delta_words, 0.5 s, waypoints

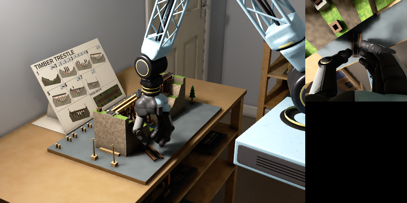R -5 756 1330, 1 100 1, 89 -1 46, 20, tips 0 -23 176, 30 20 178, 0 20 178, -30 21 178. Base. Camera 834, 0 42 91, 100 1 0

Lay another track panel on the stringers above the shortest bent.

R right 2 down 31 away 2 ccw 1 open 1t500501500i500500500m500500500r500500500 B500500500
